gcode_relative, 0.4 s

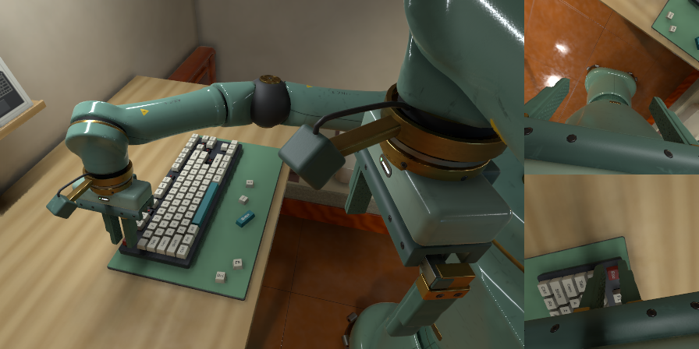R 738 -131 54, 6 16 -99, 95 -30 1, 19. L 412 76 292, 0 0 -100, 0 -100 0, 110. Base. Camera 533 227 537, -8 -72 -69, -100 8 3

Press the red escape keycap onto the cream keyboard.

T1 G91 G1 X0.1 Y0.3 Z2.1
